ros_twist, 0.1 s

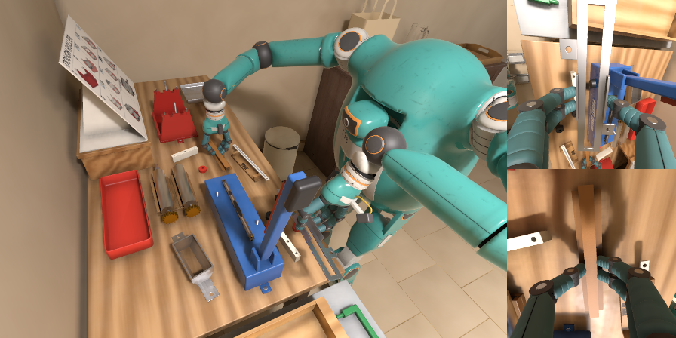R 463 -314 27, -1 0 -100, -100 -8 1, 12, tips 0 -15 145, 12 14 147, -12 14 146. L 397 164 157, 40 -8 -91, 92 0 40, 39, tips 0 28 145, 12 -28 146, -12 -27 147. Base. Camera 695 435 654, -34 -66 -67, -91 40 7

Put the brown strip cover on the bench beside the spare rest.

right_twist: {linear: {x: -0.003, y: -0.002, z: -0.021}, angular: {x: 0.00, y: 0.00, z: 0.00}}
right_gripper: {position: 0.000}
right_thumb: {thumb_x: 0.000, thumb_y: 0.000, thumb_z: 0.000}
right_index: {index_x: 0.000, index_y: 0.000, index_z: 0.000}
right_middle: {middle_x: 0.000, middle_y: 0.000, middle_z: 0.000}
left_twist: {linear: {x: 0.000, y: 0.000, z: 0.000}, angular: {x: 0.00, y: 0.00, z: 0.00}}
left_gripper: {position: 0.024}
left_thumb: {thumb_x: 0.000, thumb_y: 0.000, thumb_z: 0.000}
left_index: {index_x: 0.000, index_y: 0.000, index_z: 0.000}
left_middle: {middle_x: 0.000, middle_y: 0.000, middle_z: 0.000}
cmd_vel: {linear: {x: 0.000, y: 0.000}, angular: {z: 0.00}}
